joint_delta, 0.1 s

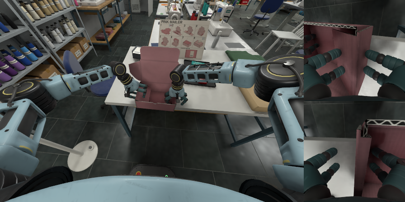R joints 101 20 -124 81 103 -67 -34, 518 -122 815, 0 -10 -99, 2 99 -10, 65, tips 19 -40 125, 19 41 124, -19 41 125, -19 -41 124. L joints 79 39 -90 85 101 -64 -52, 528 97 845, 1 -43 -90, 5 90 -43, 40, tips 19 26 110, 19 -31 115, -19 -25 110, -19 26 110. Torso joints 643. Base. Head 3 53. Camera 125 5 1335, 60 3 -80, 6 -100 0

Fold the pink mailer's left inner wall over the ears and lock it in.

R492487494487499494500505t500500500i500505501m500498501r500500500 L513449476452480454514497t500496499i500499500m500498501r500497499 B500500500 E500499
